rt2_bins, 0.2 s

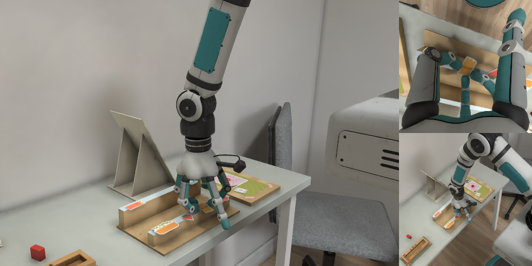R 521 34 35, -3 -6 -100, 58 81 -7, 22, tips 0 -23 133, 102 -33 139, 10 14 133, -10 13 132, -102 -33 138. Base. Camera -10 630 451, 65 -71 -28, -74 -68 2

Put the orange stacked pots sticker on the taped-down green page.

0 128 128 130 127 130 128 243 128 128 128 128 128 128 129 129 128 128 129 129 128 128 128 128 128 128
